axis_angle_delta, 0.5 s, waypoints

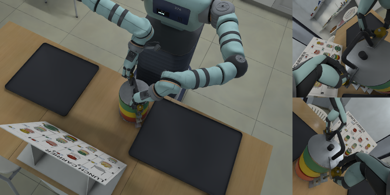R 519 -35 182, 0 0 -100, 99 -16 0, 17, tips 12 27 104, 22 58 106, 6 54 105. L 643 68 184, 0 0 -100, -52 85 0, 3, tips 22 -35 101, 20 -47 103, 4 -55 104. Base. Camera 1118 222 1125, -48 -13 -87, -40 91 8

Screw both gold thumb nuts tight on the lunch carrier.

right position: -0.1 -0.1 0.0; rotation: -0.30 0.90 -0.32 0.2; gripper: 0.2; thumb: 0.3 1.7 -0.6; index: -0.4 -1.6 -0.5; middle: -0.1 -0.9 -0.4
left position: 0.2 0.3 0.1; rotation: -0.02 0.02 -1.00 4.5; gripper: 1.1; thumb: 0.1 0.6 0.1; index: 0.1 -0.3 0.1; middle: 0.0 -0.2 0.0
base: 0.0 0.0 0.0
